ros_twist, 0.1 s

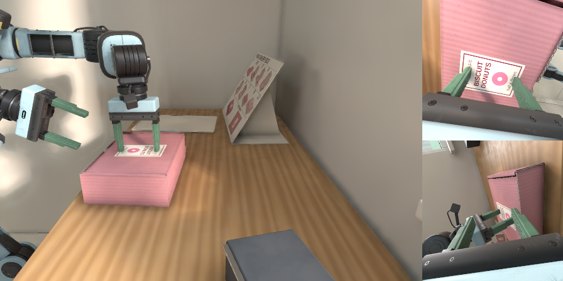R 432 -74 152, 93 -5 -37, -37 4 -93, 70. L 549 -12 86, 3 -1 -100, -100 7 -3, 79. Base. Camera 714 -726 368, 2 94 -35, 100 -2 0

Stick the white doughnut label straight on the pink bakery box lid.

right_twist: {linear: {x: 0.000, y: 0.000, z: 0.000}, angular: {x: 0.00, y: 0.00, z: 0.00}}
right_gripper: {position: 0.070}
left_twist: {linear: {x: 0.000, y: 0.000, z: 0.000}, angular: {x: 0.00, y: 0.00, z: 0.00}}
left_gripper: {position: 0.080}
cmd_vel: {linear: {x: 0.000, y: 0.000}, angular: {z: 0.00}}
